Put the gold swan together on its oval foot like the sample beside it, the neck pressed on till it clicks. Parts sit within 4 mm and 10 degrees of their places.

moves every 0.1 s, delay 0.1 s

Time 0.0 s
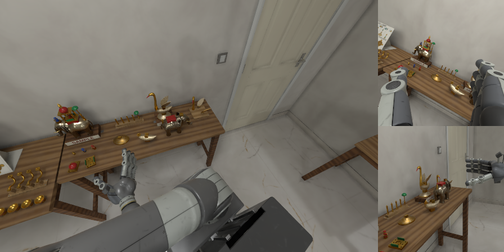C552 R413660322442507581576471557152t500408676i530590678m500590678r470590678e451561238 E465552

hold
E508500
E528502
E558503
E590505
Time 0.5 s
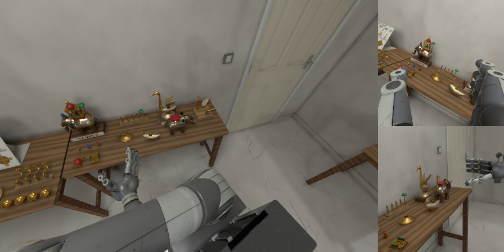C552 R419660327447507585580471552152t500408676i530590678m500590678r470590678e451561242 E469552

E618506
E638507
E649508
E651508
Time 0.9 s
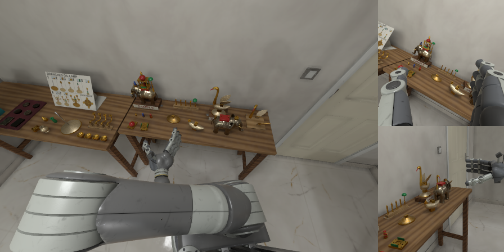C553 R475660356496507600595471506152t500408676i530590678m500590678r470590678e461560266 E498554

E642508
E624507
E598505
E565504
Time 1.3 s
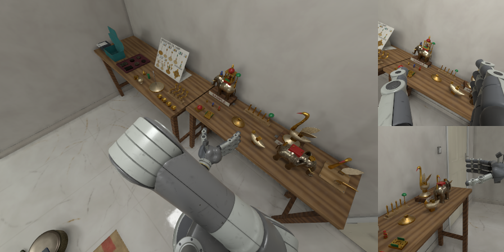C555 R548659350554507584581471450152t500408676i530590678m500590678r470590678e485560284 E533555

hold
hold
hold
hold
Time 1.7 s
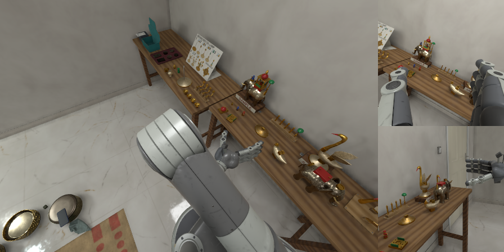C556 R566659341567507574572471437152t500408676i530590678m500590678r470590678e493560287 E543556

hold
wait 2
B501500498
B504500491
B508500481
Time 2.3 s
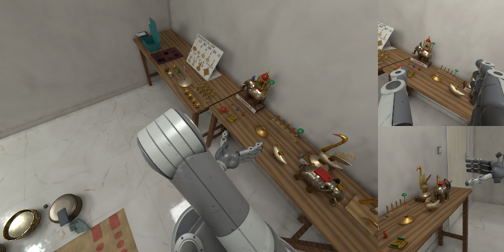C556 R567659341567507574572471437152t500408676i530590678m500590678r470590678e493560287 E543556

B513500471
R502500501 B517499462
R502500500 B521499454
B524499448
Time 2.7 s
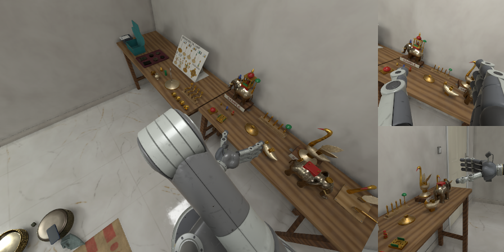C556 R567659341567507573572470437152t500408676i530590678m500590678r470590678e491560285 E543556

B527499441
R501500500 B529498434
B532498428
B534498426
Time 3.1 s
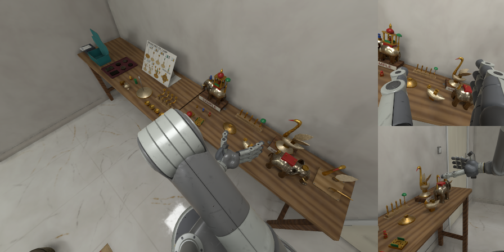C556 R567659340567507573572470437152t500408676i530590678m500590678r470590678e490560284 E543556

B535497424
B535497422
B535497424
B534497425
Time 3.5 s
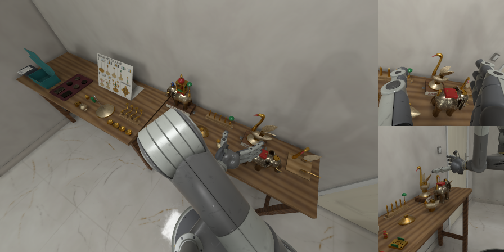C556 R567659340567507574572470437152t500408676i530590678m500590678r470590678e490560284 E543556

B534497426
B532498431
B530498436
B527498439
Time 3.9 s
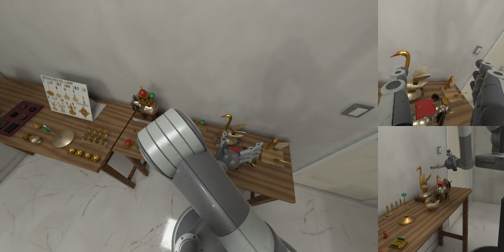C556 R567659340567507574572470437152t500408676i530590678m500590678r470590678e490560284 E543556

B524498446
B521498455
B517499463
B513499472
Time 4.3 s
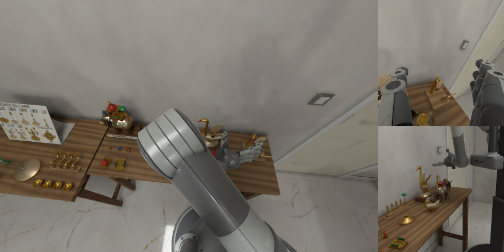C556 R567659340567507574572471437152t500408676i530590678m500590678r470590678e491560285 E543556

B509499480
R499500499 B505499488
R498500500
hold
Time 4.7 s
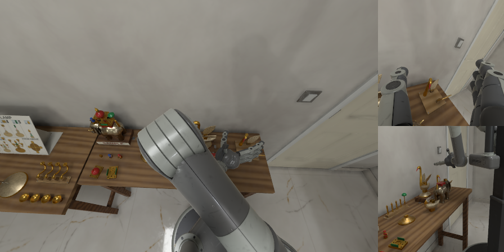C556 R567659340567507574572471437152t500408676i530590678m500590678r470590678e493560286 E543556

hold
hold
hold
hold
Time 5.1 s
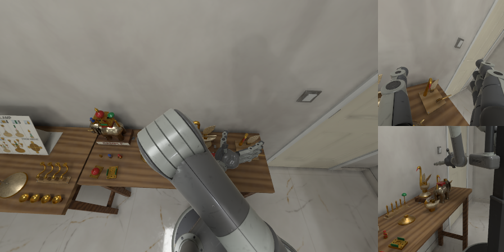C556 R567659340567507574572471437152t500408676i530590678m500590678r470590678e493560287 E543556

hold
R500500500501501501500t500508500i500492500m500492500r500492500
R499500499503503503500t500512500i500488500m500488500r500488500
R498501499505505505500i500489500m500489500r500489500
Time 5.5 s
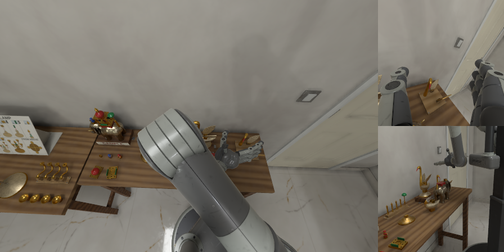C556 R567659340568507573571472436151t500412677i530586679m500586679r470586679e493560287 E543556

R497501498507507507500t500509499i500490499m500490499r500490499
R496501498509509508500t500507499i500489499m500489499r500489499
R496502497510511509500t500507500i500489500m500489500r500489500
R494503496510511510500t500507500i500488500m500488500r500488500
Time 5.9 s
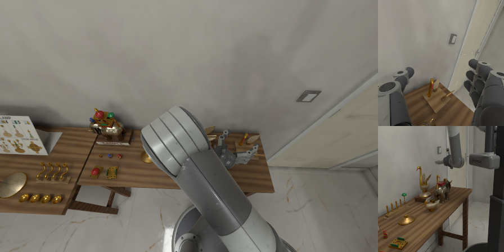C556 R565660339576506565565488425124t500423676i530571678m500571678r470571678e495559287 E543556

R494502495510511511500t500507500i500488500m500487500r500487500
R494502494510512511500t500508500i500488500m500488500r500488500
R494503494509512510500t500508499i500488500m500488500r500488500
R492504494509512510500t500509499i500495500m500495500r500495500
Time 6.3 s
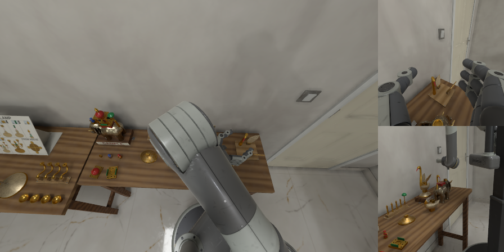C556 R562661337585511552551511415103t500431676i530557678m500557678r470557678e498556288 E543556

R492505493509512510500t500510500i500495500m500495500r500495500
R491505492509511511500t500511500i500496500m500497500r500497500
R490505492509512511500t500511500m500497500r500497500
R489505492508512510500t500509500i500494500m500494500r500494500
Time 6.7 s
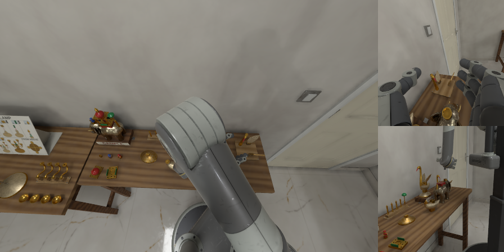C556 R559664333591518538531530410086t500441676i530551678m500551678r470551678e501554289 E543556

R489505491508512510500t500501500i500499500m500499500r500499500
R488505491509512511500t500505500i500498500m500497500r500497500
R487505491508512511500t500502500i500502500m500502500r500502500
R487505491508513510500t500502500
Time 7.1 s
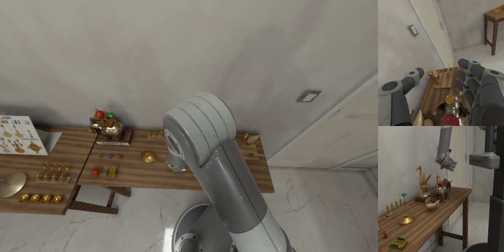C556 R553666329593529524508546412077t500447676i530548678m500548678r470548678e505552289 E543556

R486505492508513510500
R484504493508513510500m500501500r500501500
R484504492508513510500
R483505492508513510500
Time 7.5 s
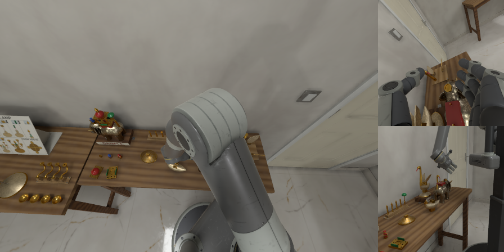C556 R546669325591541510483556419078t500448676i530549678m500549678r470549678e509550289 E543556

R484504493508513510500
R483504494509513510500
R483504494509513510500
R482504495508513509500
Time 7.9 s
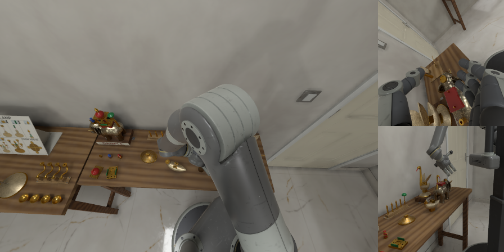C556 R538671321584554499459562433078t500448676i530549678m500549678r470549678e513547289 E543556

R482503496508514509500
R482503496508514509500
R482503496508514509500
R483504497508514509500
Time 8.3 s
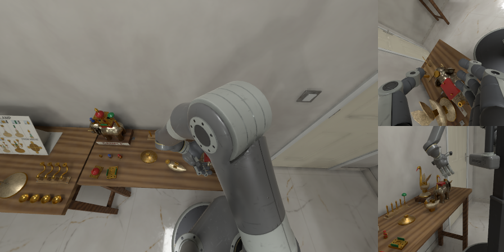C556 R530673319575565490439563452078t500448676i530549678m500549678r470549678e516545289 E543556

R483504499508514509500
R483503499508514508500
R483503499508514507500
R484504500509514508500
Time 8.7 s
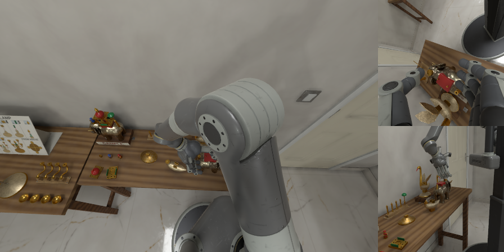C556 R521675319563576484423559476078t500448676i530549678m500549678r470549678e519543288 E543556

R484505501509514508500
R485505501508515507500
R486504502508515507500
R487505503508515507500
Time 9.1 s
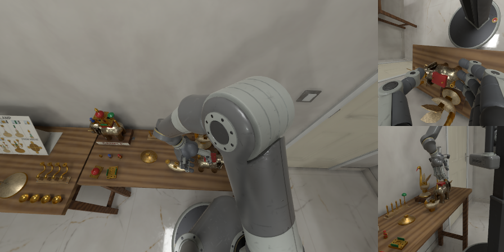C556 R514677319551584482415552502078t500448676i530549678m500549678r470549678e521542287 E543556

R487506502507515507500
R487506503507515506500
R488507504507515506500
R489508504507515506500
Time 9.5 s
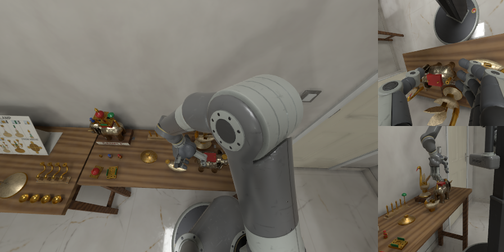C556 R508680320538591481414542528078t500448676i530549678m500549678r470549678e524541287 E543556

R490508503507516506500
R490508503507516506500
R490508504507516506500
R491509504506516506500
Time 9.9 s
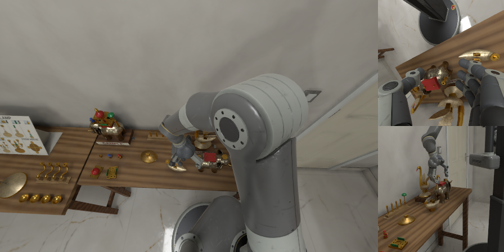C556 R502684322526595484421530553078t500448676i530549678m500549678r470549678e525541287 E543556

R492509504505516506500
R492510504505516506500
R491511504505516506500
R492511503505517506500
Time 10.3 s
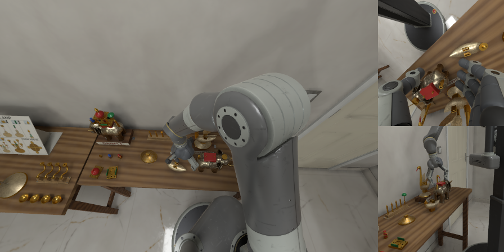C556 R498688324514598487435519574078t500448676i530549678m500549678r470549678e526541288 E543556

R492511503505517506500
R493511504504517506500
R493511504504517506500
R493511503504516506500
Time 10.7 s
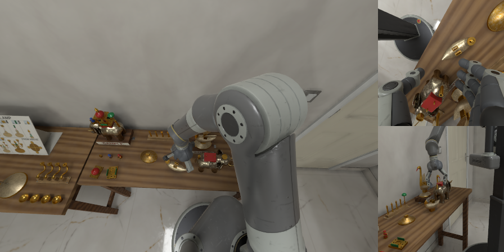C556 R494694326502600491456509589078t500448676i530549678m500549678r470549678e526542290 E543556

R493512503503516506500
R494512503502517506500
R494512502502517506500
R494512502503517506500
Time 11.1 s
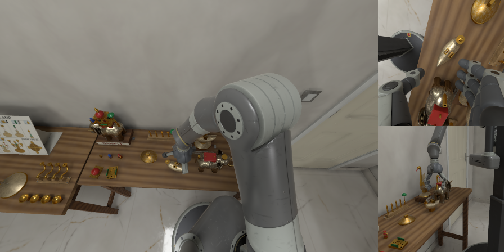C556 R491699328492600496480502598078t500448676i530549678m500550678r470549678e527544292 E543556

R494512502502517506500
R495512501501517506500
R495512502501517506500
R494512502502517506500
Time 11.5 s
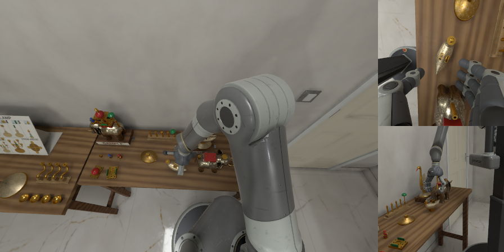C556 R488705329483599502507499600078t500448676i530549678m500549678r470549678e528546296 E543556

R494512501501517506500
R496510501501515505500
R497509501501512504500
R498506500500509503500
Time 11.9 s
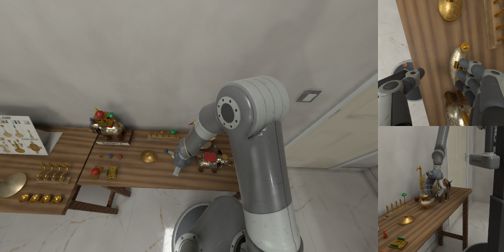C556 R486710329477597509531499595078t500448676i530549678m500549678r470549678e529550300 E543556

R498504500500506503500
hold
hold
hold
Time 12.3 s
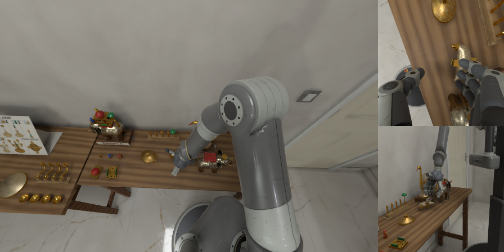C556 R485711330474596511539500592078t500448676i530549678m500549678r470549678e531552303 E543556

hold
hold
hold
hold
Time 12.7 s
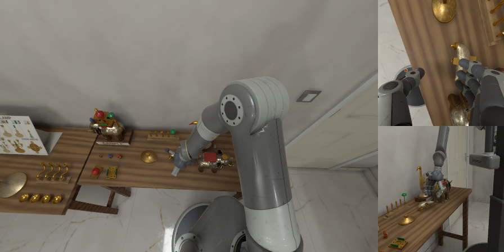C556 R485711330474596511539500592078t500448676i530549678m500549678r470549678e532552303 E543556

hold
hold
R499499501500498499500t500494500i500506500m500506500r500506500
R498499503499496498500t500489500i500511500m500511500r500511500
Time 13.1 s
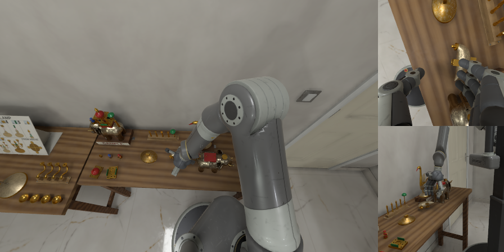C556 R485711330475596510538500592078t500448676i530550678m500550678r470550678e532552303 E543556

R497498505498493497500
R496498507498490495500
R494499509498487494500
R492499510498485493500
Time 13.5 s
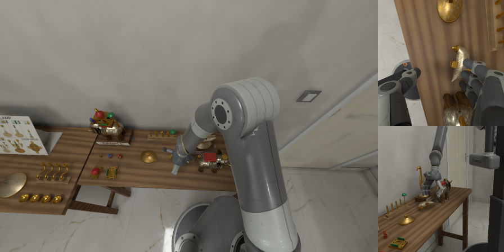C556 R483711332479598505526501597098t500438676i530560678m500560678r470560678e527552301 E543556

R493499511498484493500
R493500510498484493500
R494501510499485492500
R493501509500485492500
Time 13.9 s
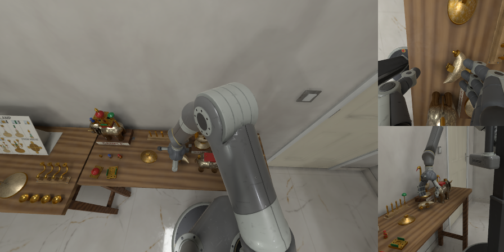C556 R480711337489599498502503600099t500438676i530560678m500560678r470560678e518555300 E543556

R493502508500484493500
R494503508500484493500
R494503508501485493500
R494504507502485492500
